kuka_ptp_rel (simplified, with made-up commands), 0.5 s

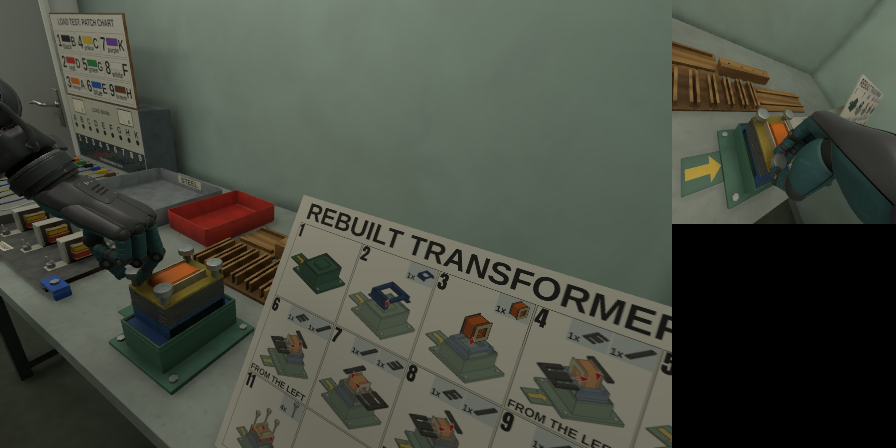R joints 1 87 44 -30 -63 55, 657 -85 133, 0 0 -100, 66 -75 0, 13, tips 15 33 121, 24 62 123, 6 60 122, -9 31 76, -17 31 66. Torso joints 709. Base. Camera 463 -506 402, 79 45 -42, 53 -84 8

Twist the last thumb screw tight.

PTP_REL {A1 -3.43, A2 0.20, A3 57.0, A4 -6.87, A5 -20.68, A6 30.56}
GRIP(0.0)
SET_thumb({thumb_x 1.2, thumb_y 0.0, thumb_z 0.3})
SET_ring({ring_x 0.3, ring_y -1.8, ring_z -5.8})
SET_little({little_x 0.1, little_y -1.1, little_z -5.3})
